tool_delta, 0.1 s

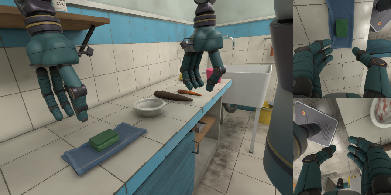R 237 168 653, 0 100 0, -50 0 86, 44, tips 0 -38 232, 37 35 235, 0 35 234, -37 35 234. L -250 171 444, 11 99 -3, 72 -10 -68, 79, tips 0 55 232, 37 -52 234, 0 -52 234, -37 -53 234. Camera 343, -3 31 95, 100 8 0

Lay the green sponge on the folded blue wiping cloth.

R500500500500500500501t500500500i500499500m500499500r500500500 L492500491498500500499t500500500i500500500m500499500r500500500
